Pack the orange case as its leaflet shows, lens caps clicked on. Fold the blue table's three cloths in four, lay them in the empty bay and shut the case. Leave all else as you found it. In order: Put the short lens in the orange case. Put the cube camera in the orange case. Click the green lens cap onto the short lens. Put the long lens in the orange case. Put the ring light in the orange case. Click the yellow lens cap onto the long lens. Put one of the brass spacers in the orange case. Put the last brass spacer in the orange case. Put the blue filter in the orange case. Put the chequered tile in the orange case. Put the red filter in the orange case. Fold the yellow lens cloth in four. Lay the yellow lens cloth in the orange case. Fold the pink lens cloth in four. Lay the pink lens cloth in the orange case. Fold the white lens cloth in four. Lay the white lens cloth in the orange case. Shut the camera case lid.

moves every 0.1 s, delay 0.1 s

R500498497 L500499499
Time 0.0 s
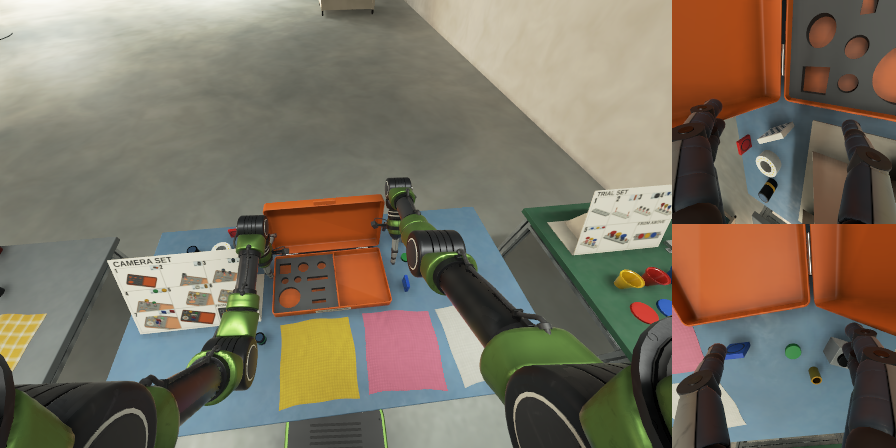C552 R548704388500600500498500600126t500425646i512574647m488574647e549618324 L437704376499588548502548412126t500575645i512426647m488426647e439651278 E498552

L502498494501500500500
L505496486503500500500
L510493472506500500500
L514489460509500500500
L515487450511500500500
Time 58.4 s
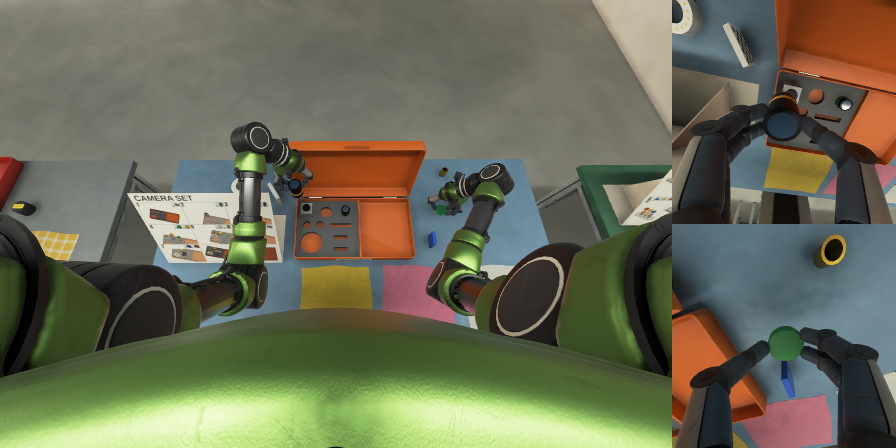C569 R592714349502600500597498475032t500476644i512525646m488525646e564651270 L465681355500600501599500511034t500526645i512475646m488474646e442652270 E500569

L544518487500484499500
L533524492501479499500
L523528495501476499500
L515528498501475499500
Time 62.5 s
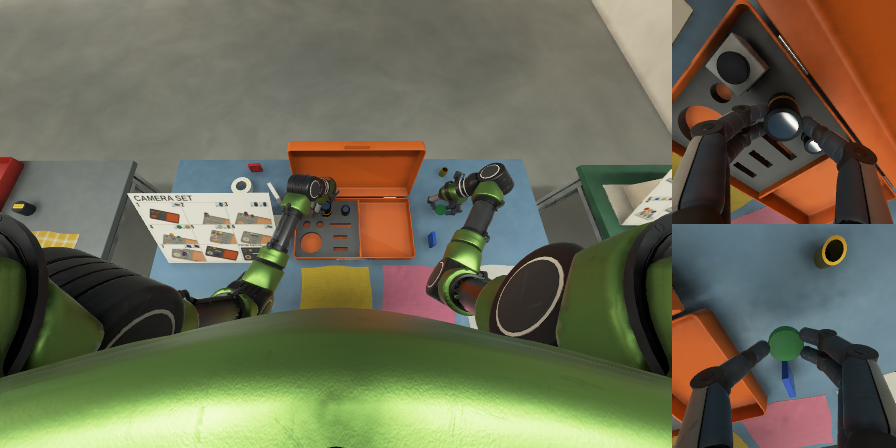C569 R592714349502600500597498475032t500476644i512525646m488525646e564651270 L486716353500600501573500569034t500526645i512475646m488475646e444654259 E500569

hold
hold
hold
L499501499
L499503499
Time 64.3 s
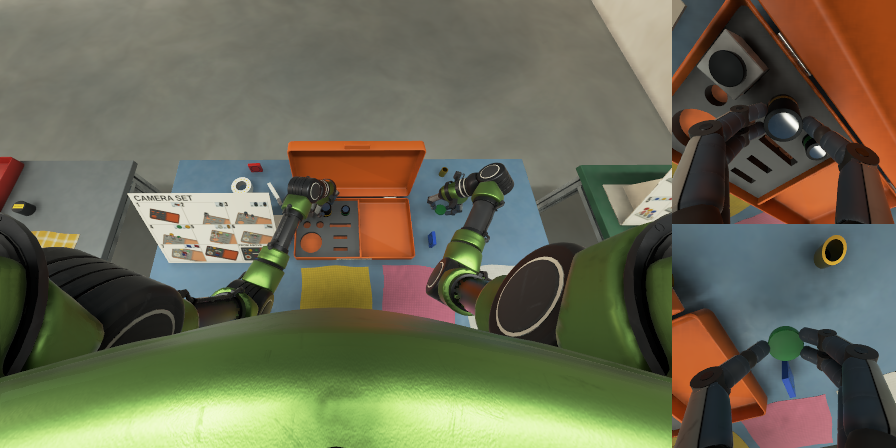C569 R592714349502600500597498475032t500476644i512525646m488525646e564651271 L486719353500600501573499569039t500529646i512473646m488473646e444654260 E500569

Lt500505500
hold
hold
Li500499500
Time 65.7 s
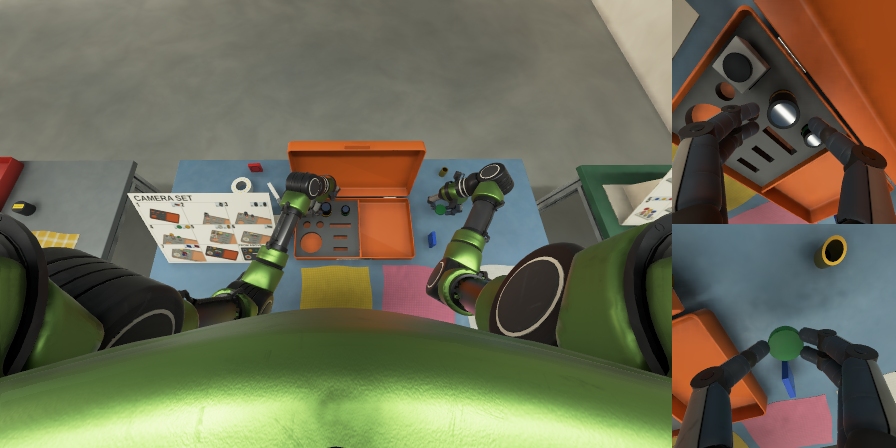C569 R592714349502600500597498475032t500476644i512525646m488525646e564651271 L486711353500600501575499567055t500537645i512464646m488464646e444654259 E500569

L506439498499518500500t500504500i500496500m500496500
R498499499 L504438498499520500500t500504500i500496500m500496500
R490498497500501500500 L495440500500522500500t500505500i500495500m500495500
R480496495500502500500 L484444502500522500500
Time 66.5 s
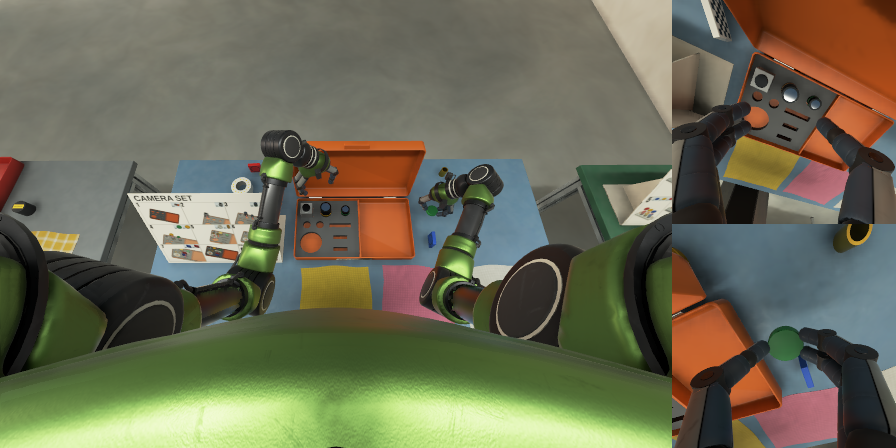C569 R581712347502600499596498471032t500476644i512525646m488525646e559652266 L478679355500600500595500532074t500546646i512455646m488455646e444652268 E500569

R439491488501506501500 L439502514500511500500
R439491490500506501500 L439505514500510500500t500503500i500497500m500497500
R438492492500506501500 L440506515500509500500
R438494495500506501500 L440506515500509500500t500503500i500497500m500497500
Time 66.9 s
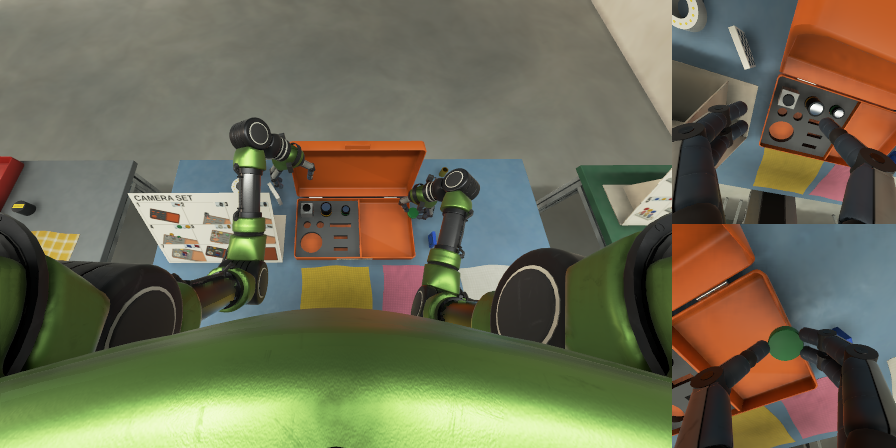C569 R560709344501600500593499464032t500476644i512524646m488525646e552654254 L458680360501600500598499519081t500549646i512452647m488452646e440651275 E500569

R437496498501507501500 L439506515500509501500
R438497501501507501500 L439506514500509501500t500503500i500497500m500497500
R438498504501507500500 L440508514500508501500
R438499507500507500500 L441511515500507500500t500503500i500497500m500497500
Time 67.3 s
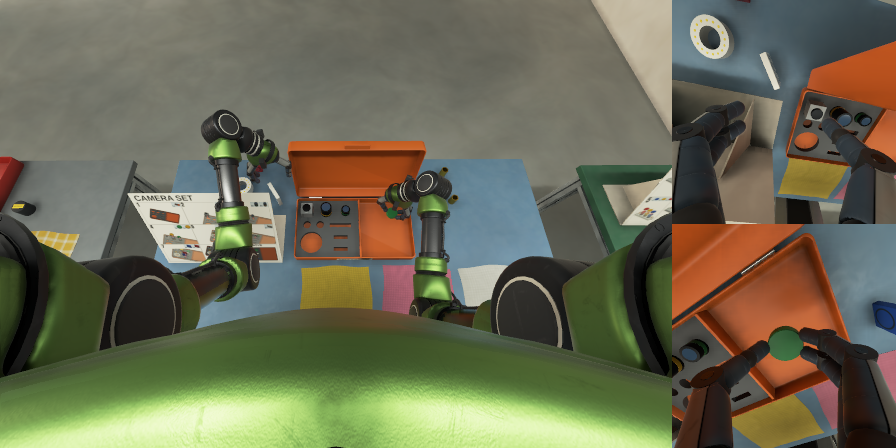C569 R543709343501600500591499458032t500476644i512524646m488525646e551655250 L441682365501600500599499510086t500552646i512449647m488449646e436649279 E500569

R438500510500507500500 L443516516
R439501511500508500500 L446521517500501500500t500503500i500497500m500497500
R440503512500507500500 L449528517500498501500
R444505511501507500500 L453534517500494501500t500504500i500496500m500497500
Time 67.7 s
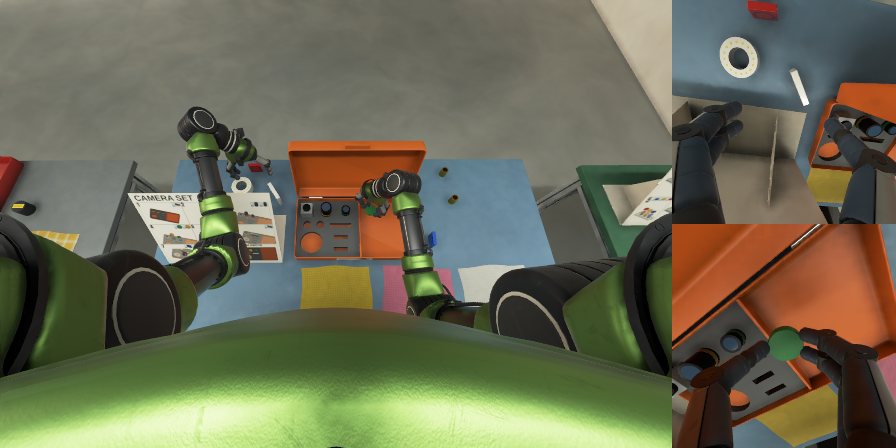C569 R524709347502600499587498451032t500476644i512524646m488525646e550654252 L424687370501600500600499506092t500555646i512446647m488446646e430646286 E500569

R453508511501505500500 L457539518500491501500t500503500i500497500
R463512509 L461543517500489501500t500503500i500497500m500496500
R474515508 L464545517501487501500i500498500m500497500
R481516506 L466545517501487501500t500502500i500498500
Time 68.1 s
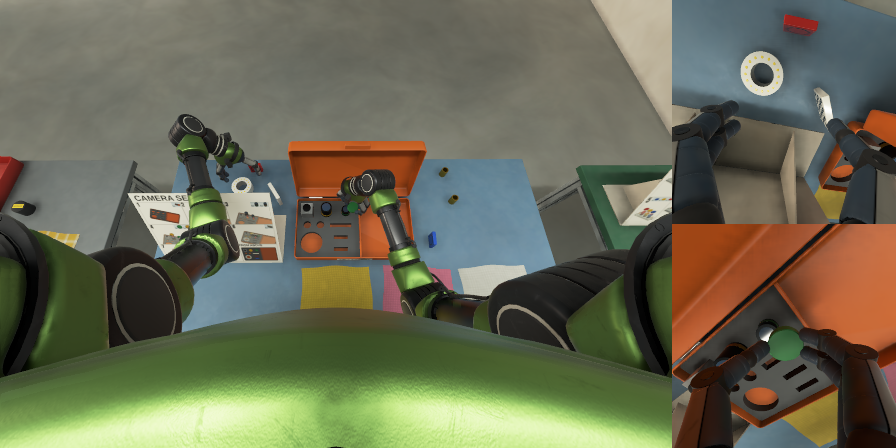C569 R510712350503600499585497447032t500476644i512524646m488525646e548654258 L411700376501600499599499515098t500558646i512443647m488443646e424642292 E500569

R487514505 L471539515501488501500
R491511503 L477531511501491501500m500499500
R495507502 L485519506501494501500
hold
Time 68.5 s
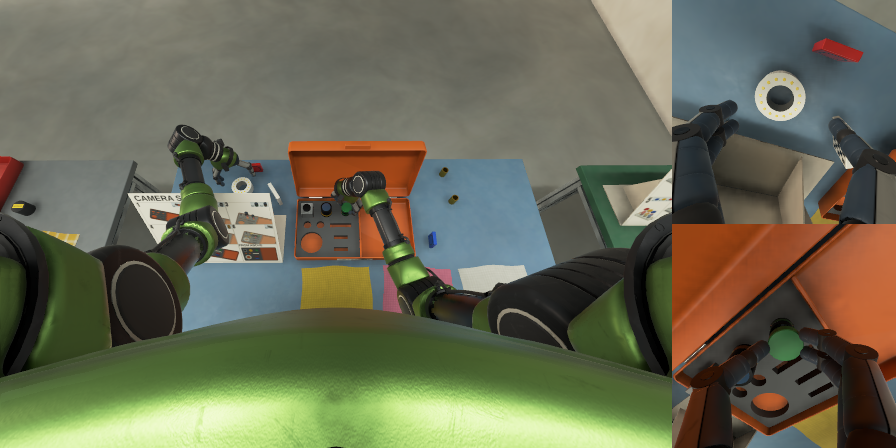C569 R506716352503600499584497446032t500476644i512524646m488525646e547654261 L401712381501600499596499527101t500560646i512442647m488442646e419637298 E500569

hold
hold
hold
hold
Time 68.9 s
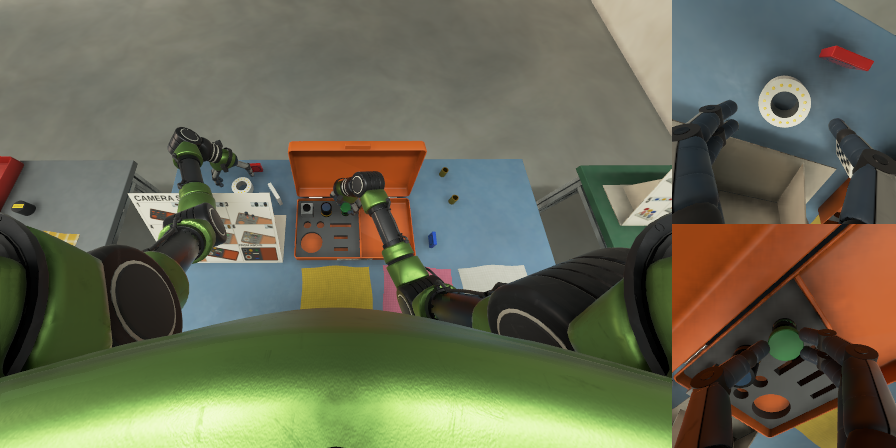C569 R505717353503600500584498446032t500476644i512524646m488525646e547654261 L400714381500600500596500528101t500560646i512442647m488441646e418636299 E500569

hold
hold
L502499499
R502499499 L503499499
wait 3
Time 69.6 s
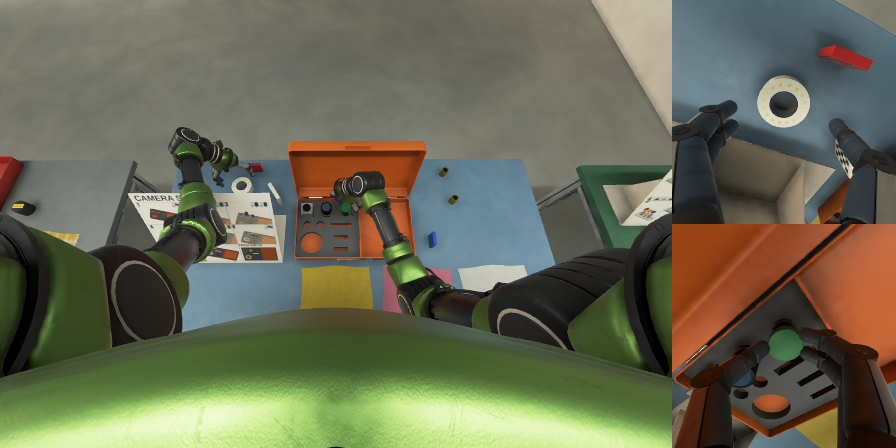C569 R505717353503600500584498446032t500476644i512524646m488525646e547654261 L400714381500600500596500528101t500560646i512442647m488441646e418636299 E500569

hold
R501501499
R501502499
R501504499
R502505499500500501500
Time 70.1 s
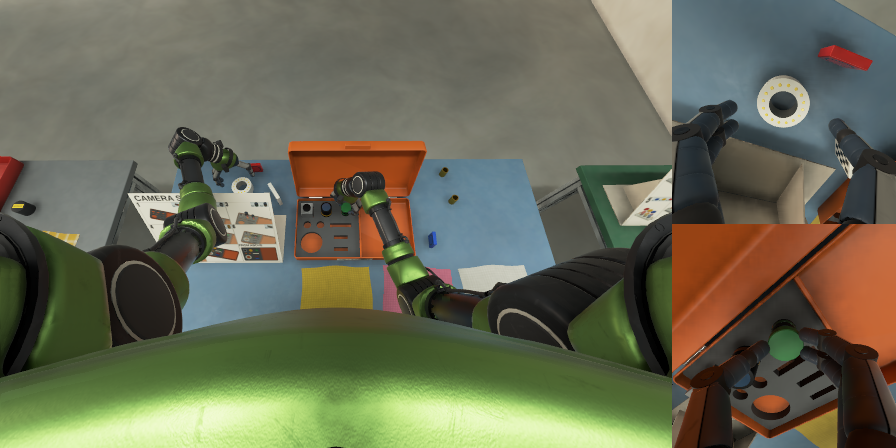C569 R505717353503600500584498446032t500476644i512524646m488525646e547654261 L400714381500600500596500528101t500560646i512442647m488441646e418636299 E500569

R502506499
R502506499
R501505499
R501504499
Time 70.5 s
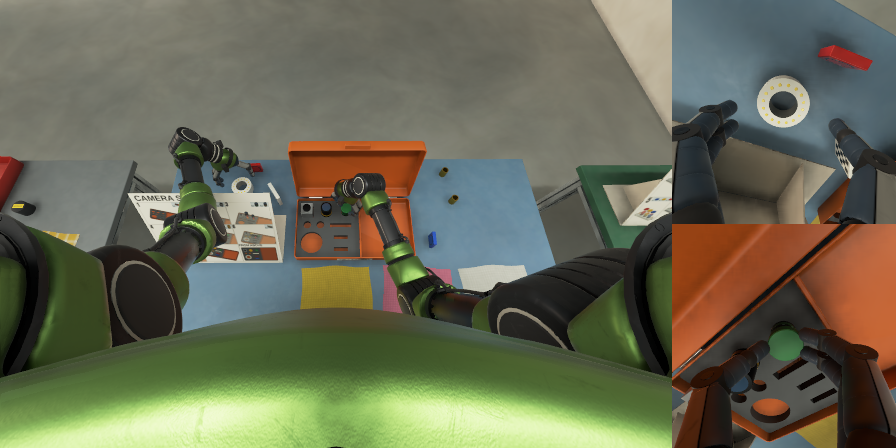C569 R506719353502600500584498446032t500476644i512524646m488525646e547654261 L400714381500600500596500528101t500560646i512442647m488441646e418636299 E500569

R500503499
R501503499
R501504499
hold
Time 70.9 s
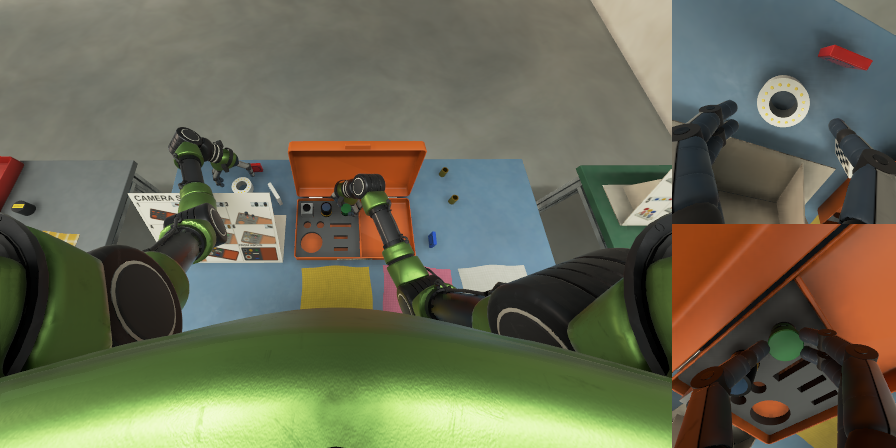C569 R506720353502600500584498447032t500476644i512525646m488525646e547653262 L400714381500600500596500528101t500560646i512442647m488441646e418636299 E500569

hold
hold
hold
R501503498
hold
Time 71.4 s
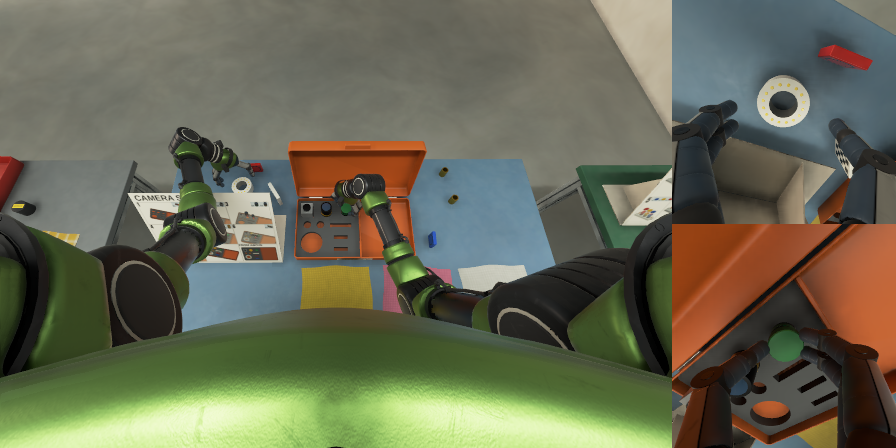C569 R506720353502600500584499447032t500476644i512525646m488525646e547654262 L400714382500600500596500528101t500560646i512442647m488441646e418636300 E500569

R501501498
R501500498
R500499499
hold
hold
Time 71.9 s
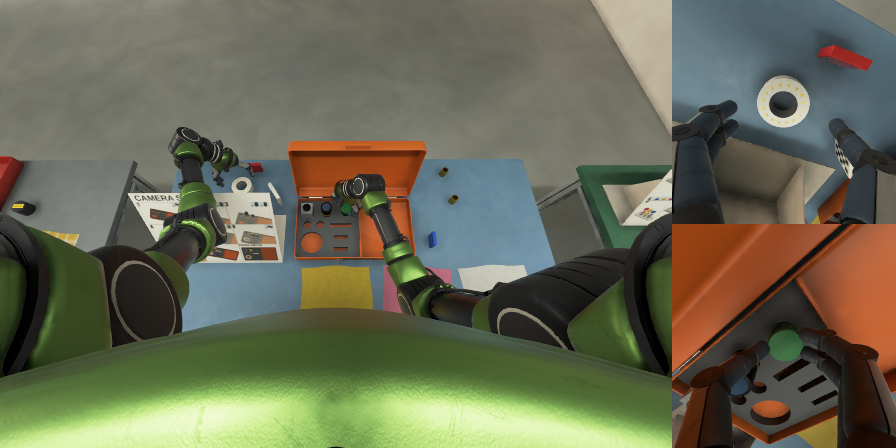C569 R505720353502600500584498446032t500476644i512525646m488525646e547654262 L400714381500600500596500528101t500560646i512442647m488441646e418636300 E500569

hold
hold
R500500499
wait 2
R500501500
R500502500
R500503499
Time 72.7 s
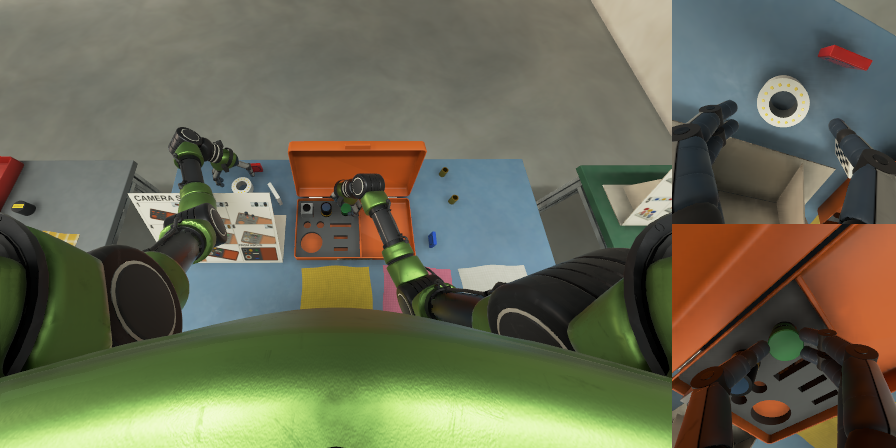C569 R505720353502600500584498446032t500476644i512525646m488525646e547653262 L400714381500600500596500528101t500560646i512442647m488441646e418636299 E500569

hold
hold
hold
Rt500521492i500482494m500482494
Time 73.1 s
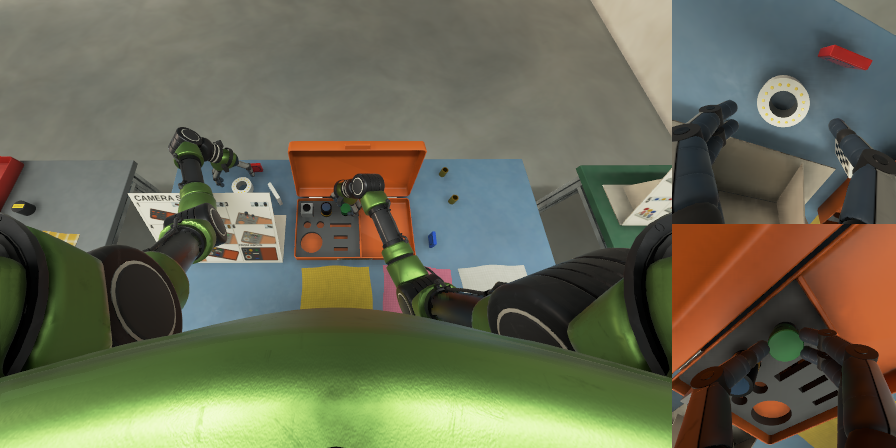C569 R505720353502600500584498446032t500476644i512525646m488525646e546653262 L400714381500600500596500528101t500560646i512442647m488441646e418636300 E500569

Rt500527488i500478492m500477492
R501503499i500477492
R501503499i500476492m500476492
R501504499i500476491
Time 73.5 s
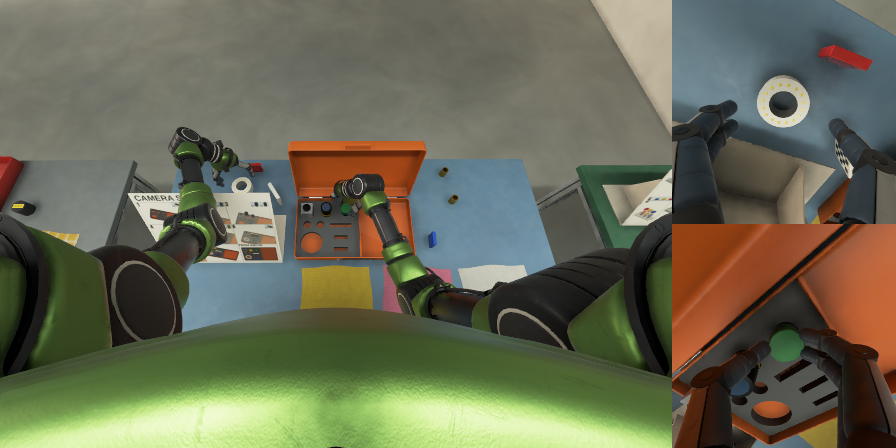C569 R505720353502600500584498447030t500477643i512525646m488525646e546653262 L400714381500600500596500528101t500560646i512442647m488441646e418636300 E500569

R501505499m500475491
hold
R501505498
R501505498
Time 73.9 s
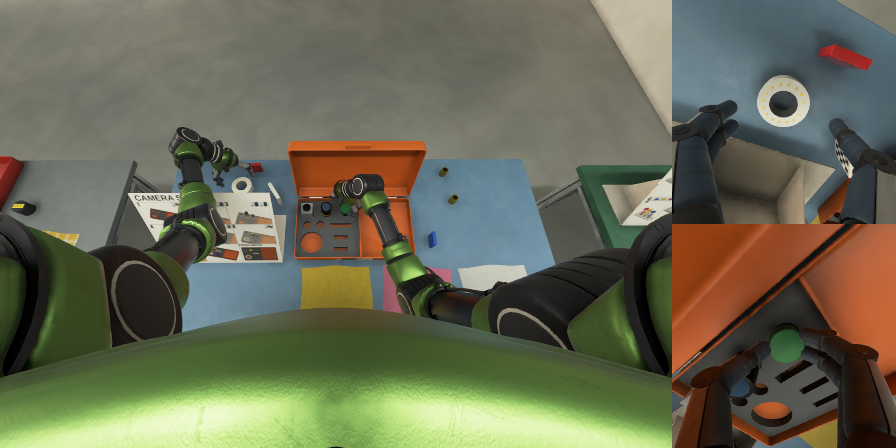C569 R505721353501600500585499447030t500478643i512525646m488525646e546653263 L400714381500600500596500528101t500560646i512442647m488441646e418636300 E500569

hold
hold
hold
R501500498t500523491i500477492m500477492
Rt500516495i500484495m500484495
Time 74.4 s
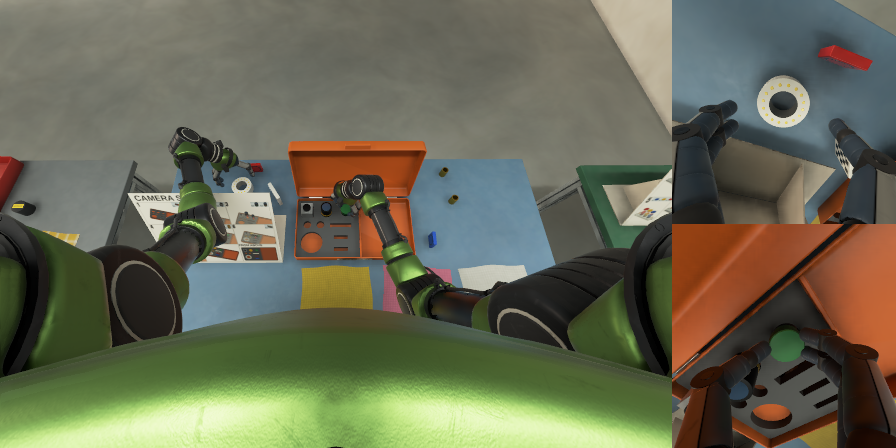C569 R505722353502600500584498447030t500478643i512525646m488525646e546653262 L400714381500600500596500528101t500560646i512442647m488441646e418636299 E500569

Rt500506499i500494499m500494499
Rt500500499i500501500m500501500
Rt500499499i500502500m500502500
Rt500498499i500503500m500503500
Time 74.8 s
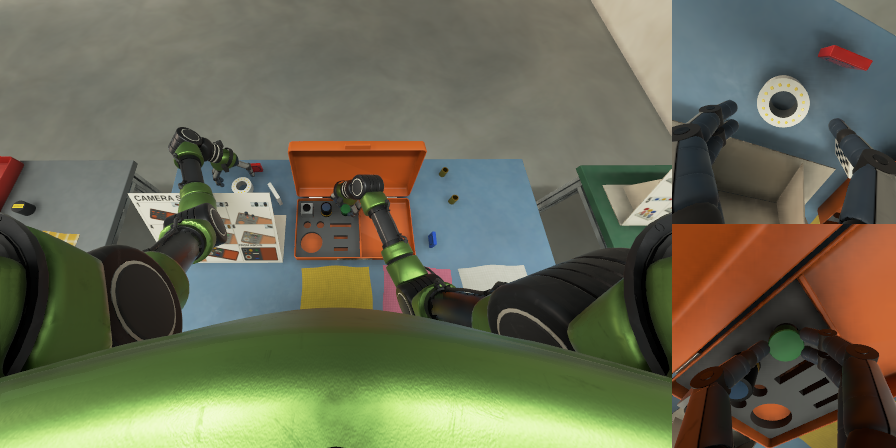C569 R505722353502600500584498447033t500476644i512526646m488526646e546653262 L400714381500600500596500528101t500560646i512442647m488441646e418636299 E500569

R501500499t500497500i500503500m500504500
Ri500503500
hold
Rt500497501i500502500
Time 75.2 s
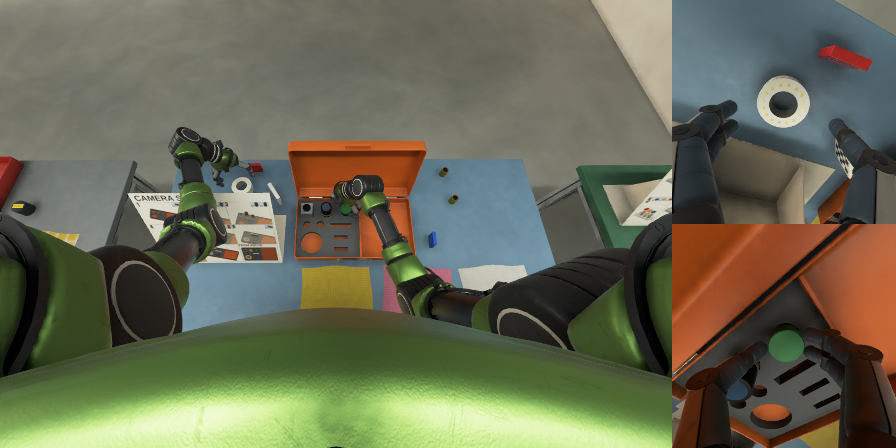C569 R505722353502600499584498447041t500472643i512530646m488531646e546653262 L400714381500600500596500528101t500560646i512442647m488441646e418636299 E500569

Rt500496502
hold
Rt500497501m500501500
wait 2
R501500499t500502500i500499500m500499500
R501501498t500507499i500496500m500495500
Rt500504500m500496500
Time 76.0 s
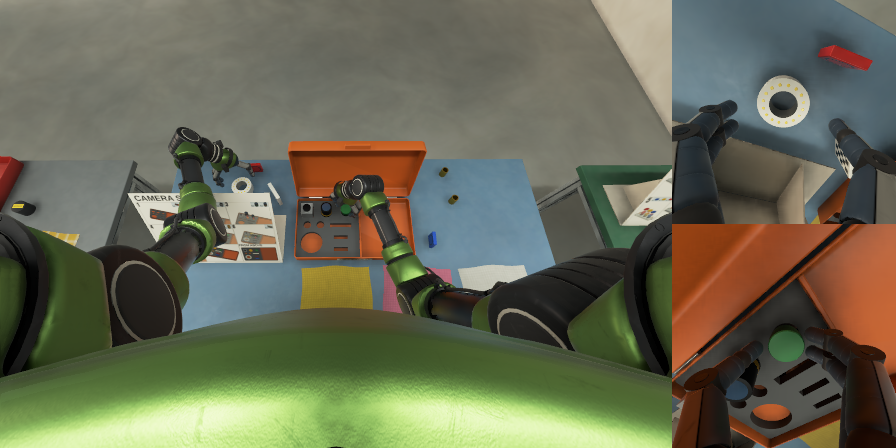C569 R505722353502600500584498446043t500470645i512530646m488530646e546653262 L400714381500600500596500528101t500560646i512442647m488441646e418636299 E500569

Rt500504500i500496500m500496500
Rt500503501i500496501m500496501
Rt500504501i500496501m500496501
Rt500499500i500496500m500495500
Rt500505499i500496499m500496499
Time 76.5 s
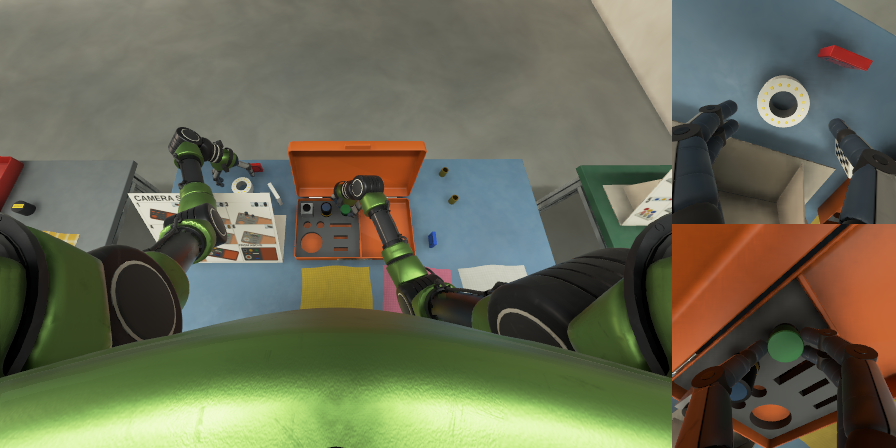C569 R505722353502600500584498446034t500474646i512525647m488525647e546653262 L400714381500600500596500528101t500560646i512442647m488441646e418636299 E500569

Rt500516494i500489496m500489496
Rt500525490i500482494m500482494
Rt500526489i500480493m500480493
R500500499m500479493
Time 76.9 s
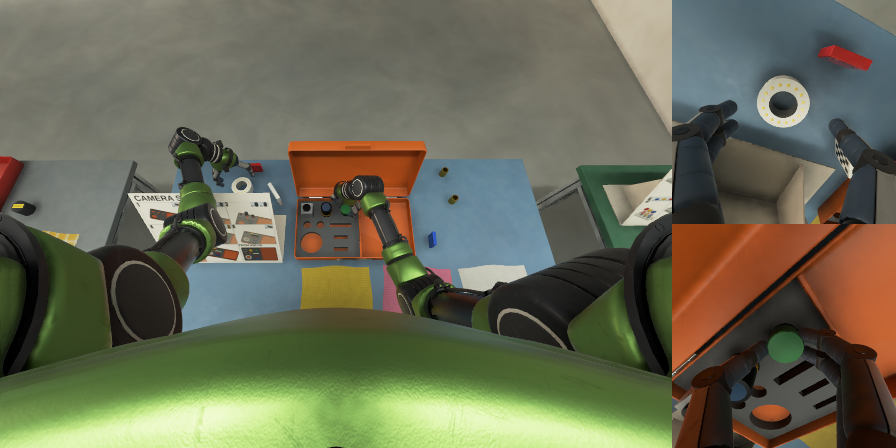C569 R505722353502600499584498447030t500477644i512524646m488524646e546653262 L400714381500600500596500528101t500560646i512442647m488441646e418636299 E500569

R501501499i500479493
R501502499
R501502499
R501503499
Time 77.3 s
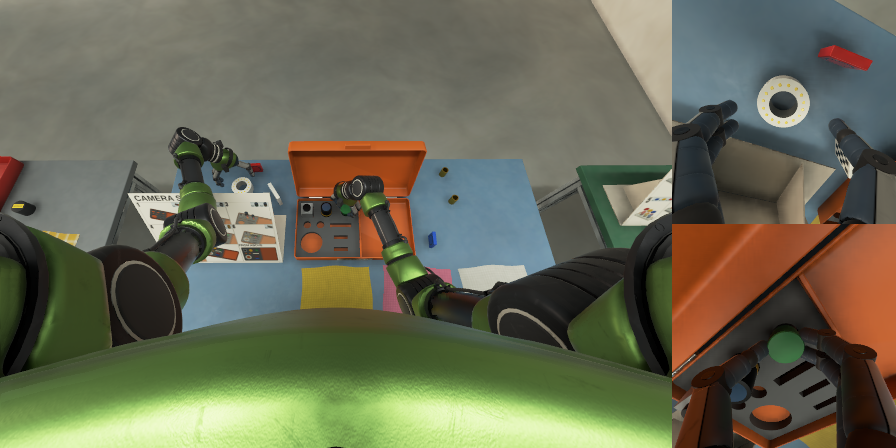C569 R505722353502600500584498447030t500477644i512524646m488524646e546653262 L400714381500600500596500528101t500560646i512442647m488441646e418636299 E500569

R501504499
R501505499
R501505499
R501506499
L501499500
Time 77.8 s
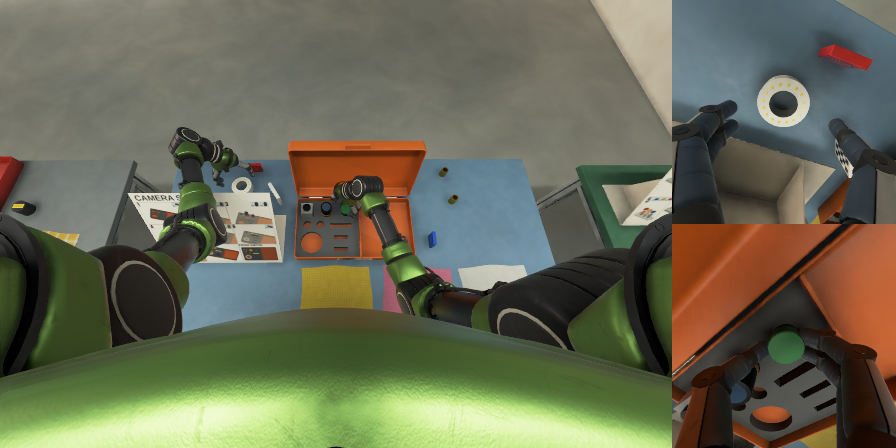C569 R505723353502600500584498446030t500477644i512524646m488524646e546653263 L400714381500600500596500528101t500560646i512442647m488441646e418636300 E500569

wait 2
R501504498
R501503498
R501501498
R501500498
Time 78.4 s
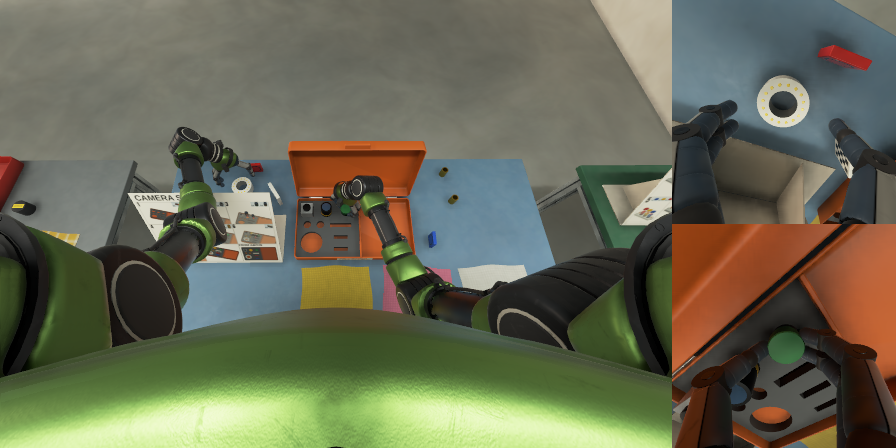C569 R505723353502600500584498446030t500477644i512524646m488524646e546653263 L400714382500600500596500528101t500560646i512442647m488441646e418636300 E500569

R501498498
R501496498
R501495499
R501493499
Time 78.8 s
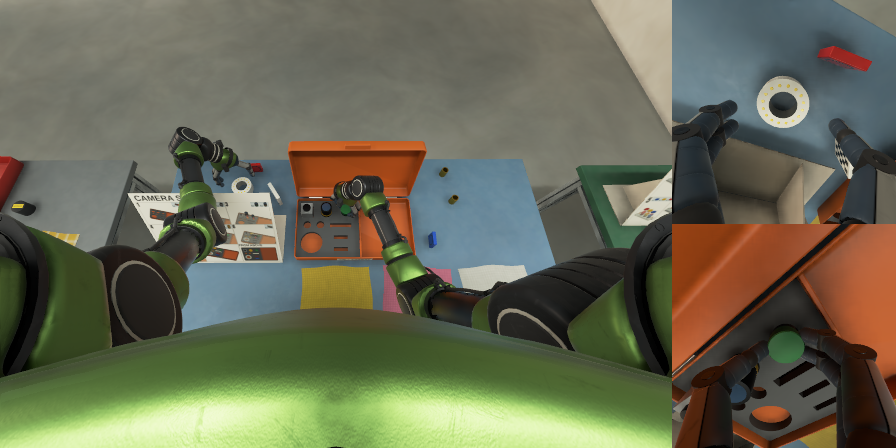C569 R505722353502600499584498447030t500477644i512524646m488524647e546653262 L400714381500600500596500528101t500560646i512442647m488441646e418636299 E500569

hold
R501494499
hold
hold
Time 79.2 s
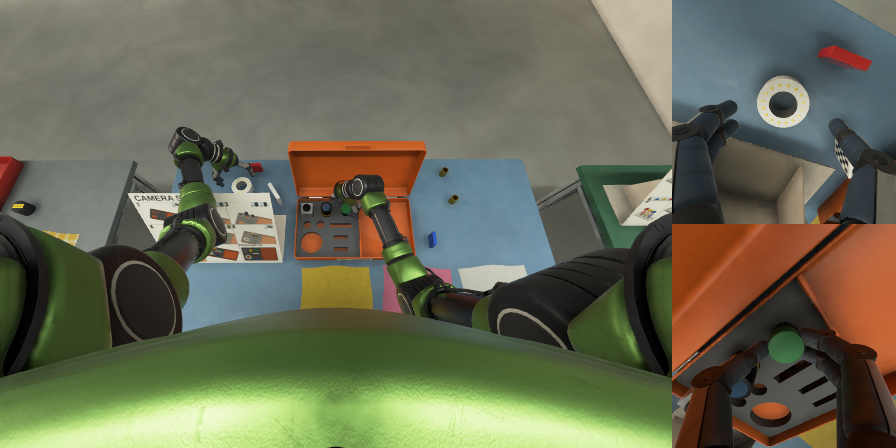C569 R505721353502600500584498447030t500477644i512524646m488524647e546653262 L400714381500600500596500528101t500560646i512442647m488441646e418636299 E500569

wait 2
R500501499
R500503499t500523491m500479492
R500504499
R500505499
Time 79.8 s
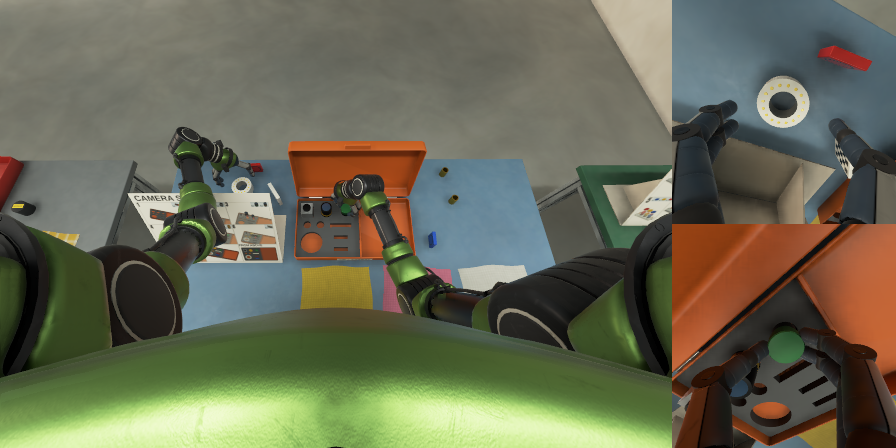C569 R505721353502600500584498446030t500477644i512524646m488524646e546653262 L400714381500600500596500528101t500560646i512442647m488441646e418636299 E500569

hold
hold
hold
hold
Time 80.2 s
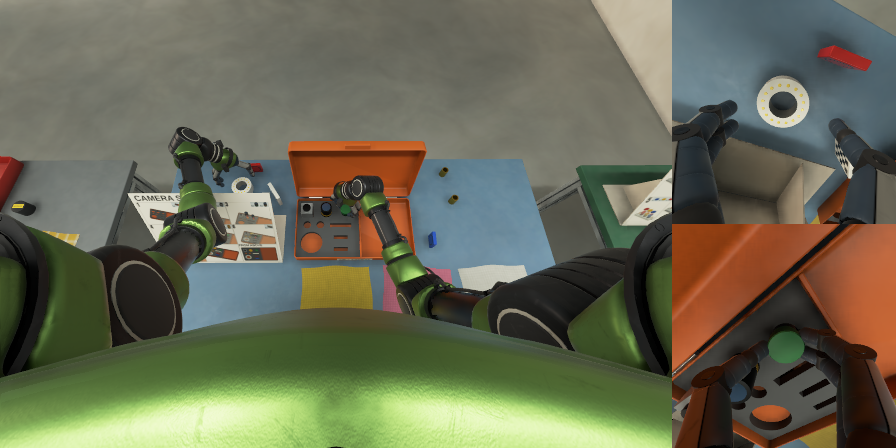C569 R505723353502600499584498447030t500477644i512524646m488524646e546653262 L400714381500600500596500528101t500560646i512442647m488441646e418636299 E500569

Rt500512497i500489497m500489497
Rt500499500i500499500m500499500
Rt500499500i500501500m500501500
Rt500498500i500503500m500503500
Rt500498500i500504500m500504500
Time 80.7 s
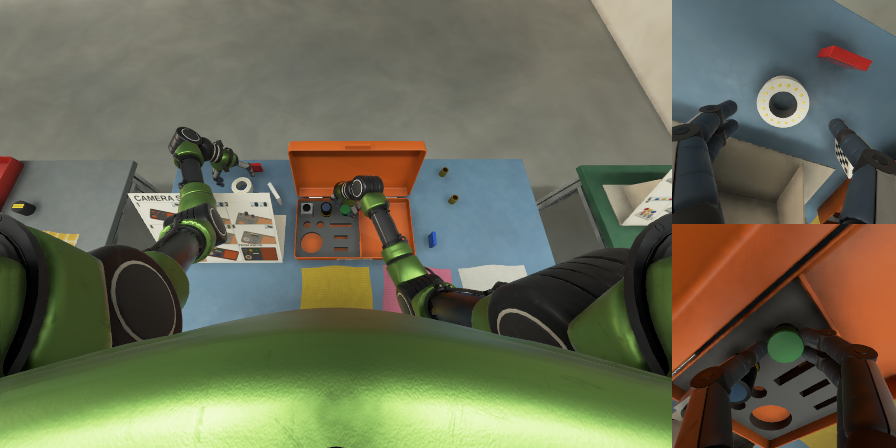C569 R505723353502600499584498447035t500474645i512526647m488526647e546653262 L400714381500600500596500528101t500560646i512442647m488441646e418636299 E500569

Rt500493500i500508500m500508500
Rt500492500
hold
R501500499t500497501i500502500
hold
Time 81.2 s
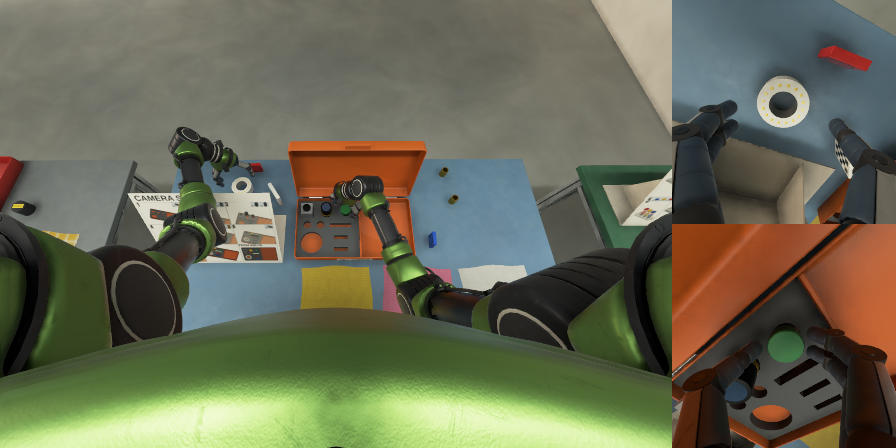C569 R505722353502600500584498446050t500466645i512534647m488533647e546653262 L400714381500600500596500528101t500560646i512442647m488441646e418636299 E500569

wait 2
R501494499 L501501499
R502489499t500499500i500501500m500501500 L501503498m500501500
R506480498500499500500 L501506498
R514474496500498500500t500496500i500504500m500504500 L501508498
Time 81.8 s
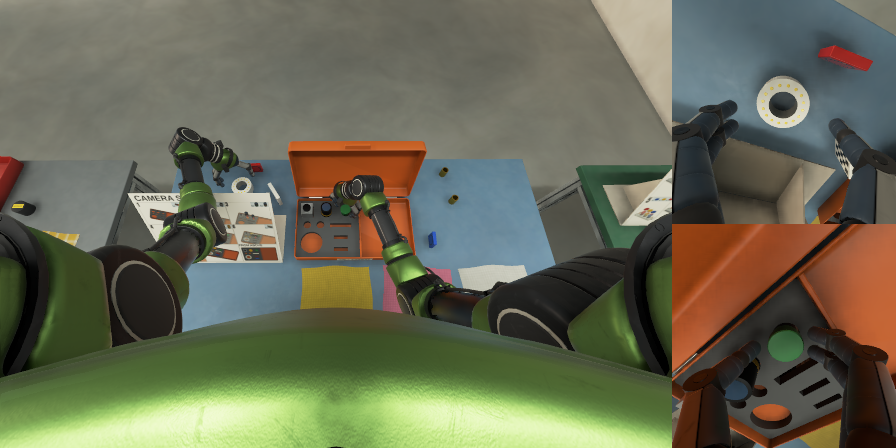C569 R505721353502600500584498446051t500465646i512534647m488534647e546653262 L401714381500600500596500528101t500560646i512442647m488441646e418636300 E500569

R530473493500495501500t500495500i500504500m500505500 L501510498t500499500i500501500
R547477489500493501500m500504500 L502511498t500501500i500499500
R560482485500491501500t500494500i500506500m500506500 L502511498t500497500i500503500m500504500
R566484484500489501500t500496500i500504500m500504500 L502511499t500499500i500501500m500501500
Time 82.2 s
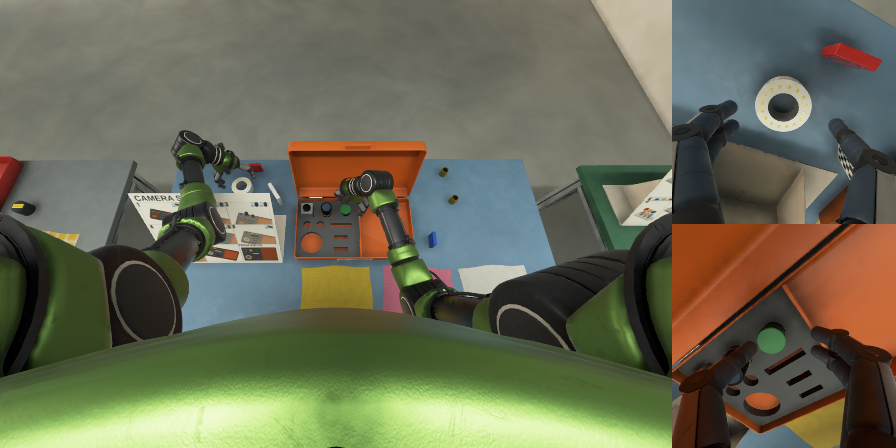C569 R512714351501600500587499450060t500461646i512537646m488538647e549654258 L401717381500600500596500528101t500560646i512442647m488442646e418636300 E500569

R568486485500489501500t500493500i500508500m500507500 L501511499t500496500i500503500m500503500
R568487488500489500500t500496500i500504500m500504500 L501511499t500500499i500500499m500499500
R569489491499489500500t500492500i500508500m500508500 L501510499500499500500t500501500i500499500
R569491496499489500500t500496500i500504500m500504500 L501509498t500501500i500499500m500499500
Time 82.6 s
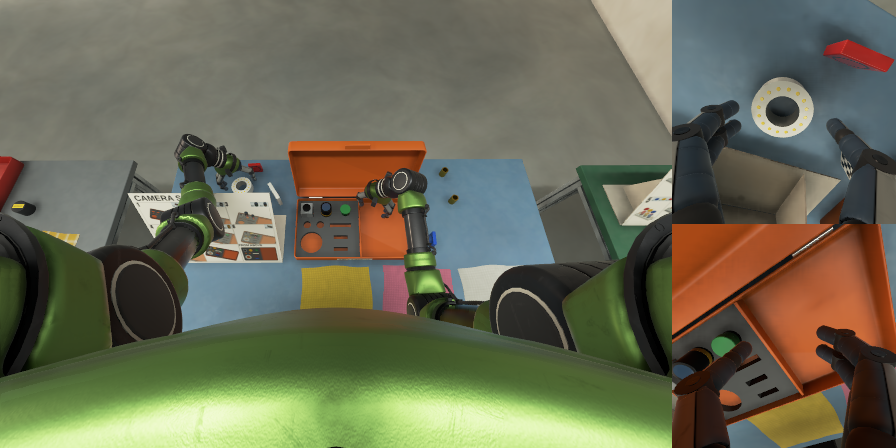C569 R535709347500600500592500461074t500454646i512545647m488545647e551654253 L401722381500600500596500528096t500557645i512444646m488444646e416634303 E500569

R570493501499490500500t500491500i500509500m500509500 L501507499
R571496505500491500500t500496500i500505500m500504500 L501506499
R571498509500491499500t500491500i500510500m500510500 L500506499
R571500512500491499500t500496500i500505500m500505500 L500506499t500499500i500501500m500501500
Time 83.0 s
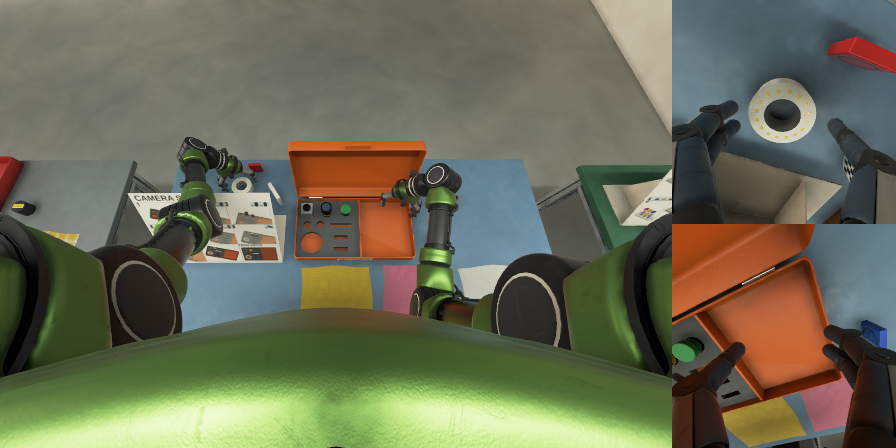C569 R554707346499600500595501470088t500446646i512552647m488552647e553654257 L401724381500600500596500529098t500558646i512443646m488444646e416633304 E500569

R570501514500491499500t500490500i500510500m500510500 L500506498
R569501515499492499500t500495500i500505500m500505500 L501505498
R569500515499492499500t500490500i500510500m500510500 L501505498
R567500515500492499500t500495500i500505500m500505500 L501503499
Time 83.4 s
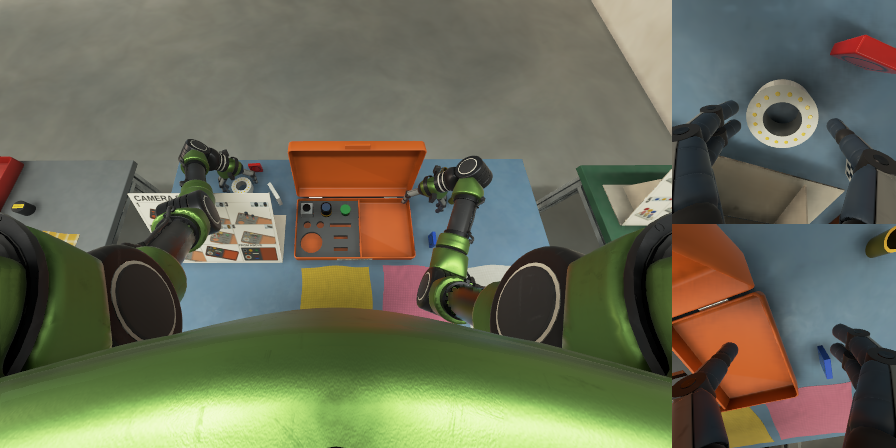C569 R575707351499600500598501480106t500438646i512561647m488561647e559652267 L401726381500600500596500529097t500558645i512443646m488444646e415632305 E500569

R559500512500493500500t500493499i500507499m500507499
R547500509500494500500i500504500 L500500499
R530499505
R516499502i500501500
